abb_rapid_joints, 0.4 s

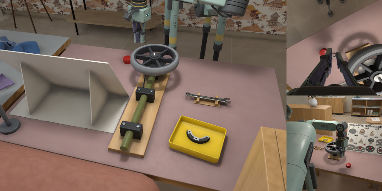R joints -3 112 73 117 63 94 -73, 413 -346 924, 0 0 -100, 71 71 -1, 12. Torso joints 565. Base. Camera 1403 -389 1459, -75 4 -66, 7 100 -3
MoveAbsJ [-3.1,111.6,72.6,117.3,62.8,94.1,-73.5], vmax, fine, tool0;
g_MoveTo 11.7;
Set_torso [564.9];
Set_base [0.0,0.0,0.0];

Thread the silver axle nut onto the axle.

MoveAbsJ [-11.1,113.5,69.3,108.4,60.9,100.1,-90.5], vmax, fine, tool0;
g_MoveTo 0.2;
Set_base [-0.1,0.0,0.0];
